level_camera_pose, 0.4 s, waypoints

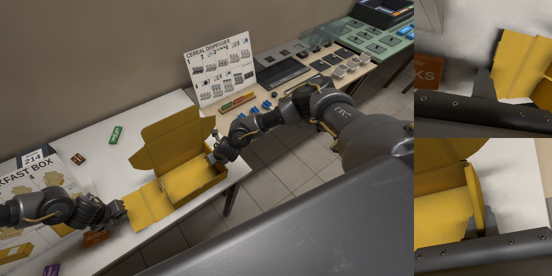R 26 772 439, -23 91 34, 83 0 56, 9. L -311 785 190, 23 96 16, 80 -28 53, 0. Base. Camera 801, 0 81 58, 100 0 0
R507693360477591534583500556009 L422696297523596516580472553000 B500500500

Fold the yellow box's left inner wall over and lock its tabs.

R507693360478591534583500556006 L428690302535587536576452544000
